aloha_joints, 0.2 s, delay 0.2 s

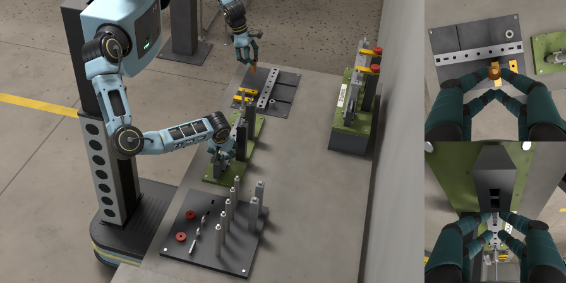R joints 32 41 -58 100 -114 68 44, 415 -98 53, -2 41 -91, -100 0 2, 12, tips 18 -14 130, 19 13 131, -19 11 130, -19 -11 130. L joints 64 94 -90 131 -120 53 -53, 389 340 153, 34 -5 -94, -16 -99 -1, 13, tips 18 13 130, 19 -16 131, -19 -5 128, -19 5 128. Torso joints 808. Base. Camera 779 -1359 1319, -23 70 -68, 95 31 0
[1.119, 1.635, -1.578, 2.287, -2.098, 0.926, -0.917, 0.12, 0.018, 0.013, 0.130, 0.019, -0.016, 0.131, -0.019, -0.005, 0.128, -0.019, 0.005, 0.128, 0.552, 0.718, -1.009, 1.740, -1.986, 1.194, 0.764, 0.10, 0.018, -0.014, 0.130, 0.019, 0.013, 0.131, -0.019, 0.011, 0.130, -0.019, -0.011, 0.130, 0.808, 0.000, 0.000, 0.000]

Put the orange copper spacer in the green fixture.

[1.179, 1.444, -1.460, 2.336, -1.829, 1.056, -1.525, 0.00, 0.018, -0.003, 0.123, 0.019, 0.013, 0.116, -0.019, 0.011, 0.118, -0.019, -0.012, 0.118, 0.685, 0.769, -0.981, 1.809, -1.956, 1.402, 0.816, 0.15, 0.018, -0.017, 0.130, 0.019, 0.016, 0.131, -0.019, 0.016, 0.131, -0.019, -0.015, 0.131, 0.808, 0.000, 0.000, 0.000]
